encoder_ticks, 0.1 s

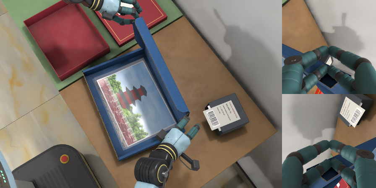R joints 37 49 -51 110 21 -46 -136, 607 -163 269, 82 26 -51, -49 -15 -86, 0, tips 18 -6 130, 19 7 130, -19 10 131, -19 -3 129. L joints 95 53 -122 83 -21 7 -65, 669 233 270, 71 -49 -51, 42 -29 86, 0, tips 19 6 130, 19 -7 130, -19 -8 131, -19 4 128. Torso joints 829. Base. Camera 364 -253 1221, 17 25 -95, 84 -54 1
2468,2607,1464,3298,2287,1526,505,0,18,-6,130,19,7,130,-19,10,131,-19,-3,129,3132,2648,656,2989,1812,2127,1304,0,19,6,130,19,-7,130,-19,-8,131,-19,4,128,829,0,0,2048

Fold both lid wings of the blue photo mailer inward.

2439,2623,1463,3337,2262,1524,526,0,18,-4,130,19,4,129,-19,7,130,-19,-2,129,3145,2679,636,3043,1800,2113,1300,0,19,4,130,19,-4,129,-19,-4,129,-19,4,129,829,0,0,2048
